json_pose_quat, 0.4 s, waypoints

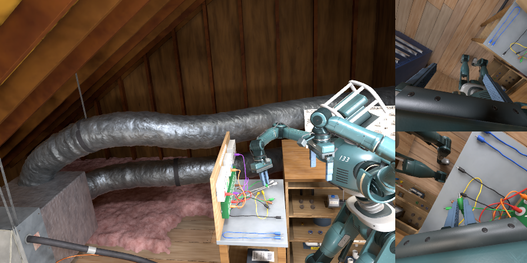R 392 -233 162, -10 23 -97, 92 40 0, 12. L 331 250 448, 0 0 -100, 0 -100 0, 110. Base. Camera 886 1316 1038, -10 -94 -32, -98 14 -11
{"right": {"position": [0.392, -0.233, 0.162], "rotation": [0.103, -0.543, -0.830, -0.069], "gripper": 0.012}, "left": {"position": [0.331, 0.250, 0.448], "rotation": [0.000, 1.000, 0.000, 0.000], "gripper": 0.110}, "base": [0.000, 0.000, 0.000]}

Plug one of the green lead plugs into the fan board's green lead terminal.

{"right": {"position": [0.439, -0.168, 0.163], "rotation": [0.109, -0.714, -0.682, -0.115], "gripper": 0.000}}
